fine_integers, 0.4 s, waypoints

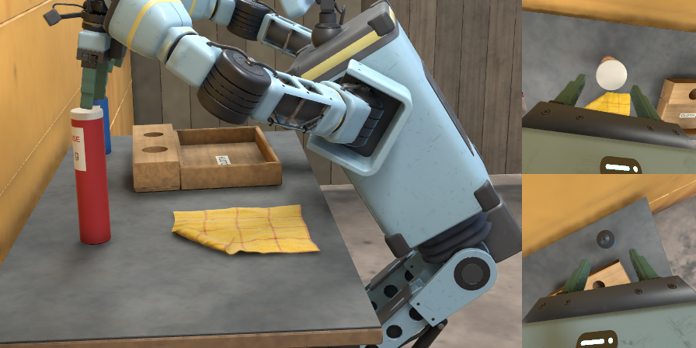R 691 -221 230, 34 0 -94, 0 -100 0, 71. L 533 412 273, 16 1 -99, 7 -100 0, 81. Base. Camera 27 1894 572, 13 -95 -28, -99 -13 -1
69092,-22106,23016,-30917,0,-5462,7100,53319,41154,27343,-31216,-1043,-2587,8100,0,0,0

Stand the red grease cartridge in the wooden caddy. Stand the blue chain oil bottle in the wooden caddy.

70136,-21759,21592,-30916,2,-5467,6200,53893,41002,25432,-31218,-1044,-2589,7593,38,-29,-3
